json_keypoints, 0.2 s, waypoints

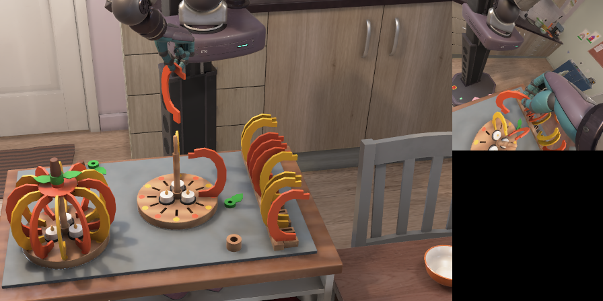R 433 -208 347, -7 9 -99, -44 89 12, 2, tips 16 42 124, 21 59 125, 4 57 127, -10 40 66, -22 39 59. Base. Camera 1829 -634 1076, -77 31 -56, 37 93 1
{"arm": {"points": [442.1, -219.6, 466.5, 438.0, -217.9, 346.1, 428.6, -198.7, 348.6], "thumb": [15.6, 41.7, 124.3], "index": [20.7, 59.4, 125.2], "middle": [4.0, 57.2, 126.9], "ring": [-9.9, 40.2, 65.9], "little": [-21.6, 39.3, 59.4]}, "base": [0.0, 0.0, 0.000]}

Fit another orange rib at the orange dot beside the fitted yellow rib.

{"arm": {"points": [470.4, -264.0, 454.5, 467.3, -260.6, 334.2, 461.0, -241.8, 336.5], "thumb": [15.4, 50.4, 121.4], "index": [21.4, 55.4, 123.3], "middle": [3.8, 53.5, 125.7], "ring": [-9.9, 40.2, 65.7], "little": [-21.4, 39.3, 59.5]}}
